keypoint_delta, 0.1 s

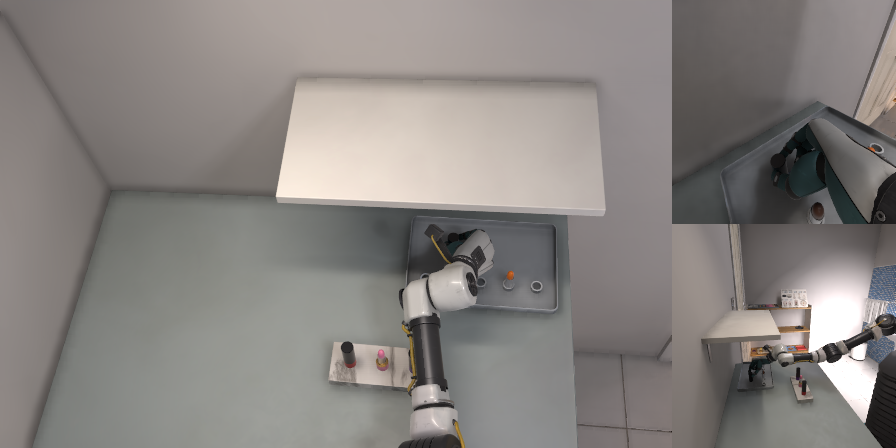R 109 1388 804, -33 75 58, 87 0 50, 9, tips 15 30 124, 16 63 125, 6 44 66, -10 40 59, -21 39 53. Base. Camera 1438, -8 85 52, 100 10 0

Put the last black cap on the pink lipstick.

R494481489509500505493500495t501510497i502490497m500500498r500501499l500501499 B500500500
